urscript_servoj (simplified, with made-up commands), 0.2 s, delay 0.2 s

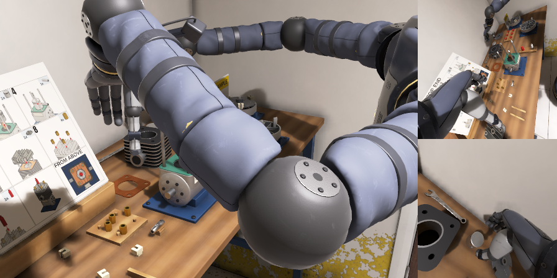R joints 85 44 -88 71 62 -58 44, 710 -321 898, 0 0 -100, 99 -16 0, 65, tips 15 7 125, 21 87 126, 4 87 125, -13 88 122, -28 89 109. L joints 97 61 -71 99 109 -79 -18, 515 244 1092, 0 0 -100, -52 85 0, 96, tips 15 12 123, 21 -106 124, 4 -106 125, -13 -107 122, -28 -104 102. Torso joints 626. Base. Camera 225 841 1380, 24 -88 -42, -97 -26 -1
right: servoj([1.4789, 0.7741, -1.5365, 1.2437, 1.0848, -1.0179, 0.7640])
right: rq_move(82)
right: set_thumb([0.015, 0.007, 0.125])
right: set_index([0.021, 0.087, 0.126])
right: set_middle([0.004, 0.087, 0.125])
right: set_ring([-0.013, 0.088, 0.122])
right: set_little([-0.028, 0.089, 0.109])
left: servoj([1.6868, 1.0726, -1.2395, 1.7221, 1.9075, -1.3710, -0.3130])
left: rq_move(0)
left: set_thumb([0.015, 0.012, 0.123])
left: set_index([0.021, -0.106, 0.124])
left: set_middle([0.004, -0.106, 0.125])
left: set_ring([-0.013, -0.107, 0.122])
left: set_little([-0.028, -0.104, 0.102])
set_torso([0.626])
set_base([0.000, 0.000, 0.0000])

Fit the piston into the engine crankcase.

right: servoj([1.4139, 0.7615, -1.5352, 1.2054, 1.0667, -0.9511, 0.7574])
right: set_thumb([0.015, 0.006, 0.125])
